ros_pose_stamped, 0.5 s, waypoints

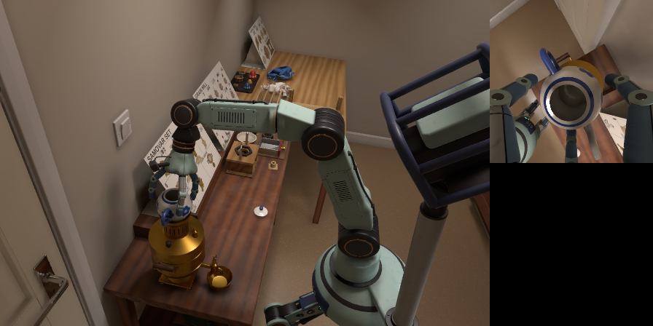R 500 -96 337, 20 30 -93, 16 -95 -27, 114, tips 0 -65 147, 56 32 147, -57 33 147. Base. Camera 474 652 1039, -17 -78 -61, -98 17 6
pose: {position: {x: 0.5003, y: -0.0960, z: 0.3367}, orientation: {x: -0.981, y: -0.066, z: -0.109, w: 0.145}}
gripper: {position: 0.1143}
thumb: {thumb_x: 0.0000, thumb_y: -0.0651, thumb_z: 0.1466}
index: {index_x: 0.0563, index_y: 0.0325, index_z: 0.1470}
middle: {middle_x: -0.0565, middle_y: 0.0327, middle_z: 0.1470}
base: {forward: 0.0000, left: 0.0000, turn_left: 0.000}

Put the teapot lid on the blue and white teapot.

pose: {position: {x: 0.4649, y: -0.1335, z: 0.3951}, orientation: {x: -0.984, y: -0.056, z: -0.111, w: 0.131}}
gripper: {position: 0.0926}
thumb: {thumb_x: 0.0000, thumb_y: -0.0527, thumb_z: 0.1466}
index: {index_x: 0.0424, index_y: 0.0247, index_z: 0.1470}
middle: {middle_x: -0.0426, middle_y: 0.0249, middle_z: 0.1470}
base: {forward: -0.0002, left: 0.0000, turn_left: 0.000}
